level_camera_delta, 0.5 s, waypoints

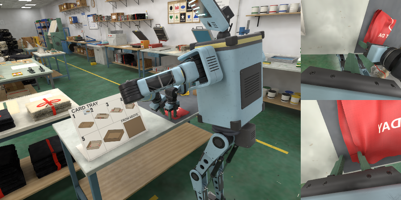R 133 659 1190, 4 100 3, 76 -5 64, 41. L 59 570 1097, 33 90 28, 69 -43 59, 0. Base. Camera 1474, -2 40 92, 100 5 0

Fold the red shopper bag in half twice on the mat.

R506503504501500499485 L500500500500500500500 B500500500
